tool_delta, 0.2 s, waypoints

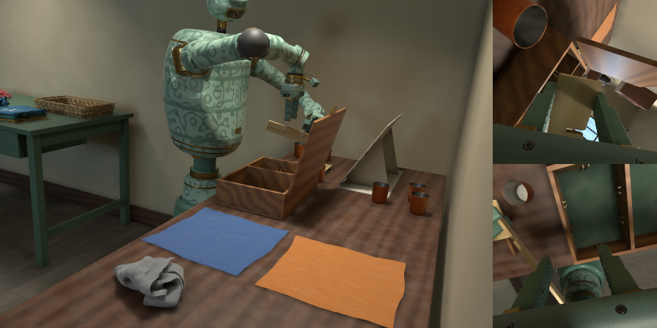R 180 251 1540, 0 100 -1, -45 -1 -89, 55. L 283 353 1623, -15 38 -91, 22 -89 -41, 44. Base. Camera 516, 2 28 96, 100 -7 0

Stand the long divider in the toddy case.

R502493501502499500496 L498520513489490511493
